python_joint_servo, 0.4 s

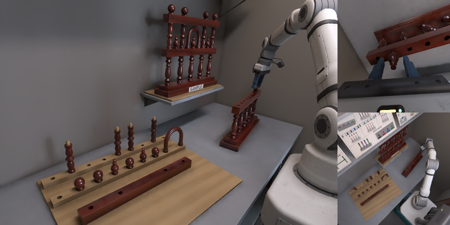R joints 54 38 75 7 61 -50, 461 -517 243, 14 -2 -99, 12 99 0, 44. Torso joints 507. Base. Camera 94 684 494, 59 -72 -36, -76 -65 6
arm.servo_j([0.946, 0.669, 1.312, 0.117, 1.070, -0.873])
arm.gripper.move(0.044)
torso.move(0.507)
base.move(0.000, 0.000, 0.000)

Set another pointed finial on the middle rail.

arm.servo_j([0.860, 0.511, 1.425, 0.098, 1.110, -0.776])
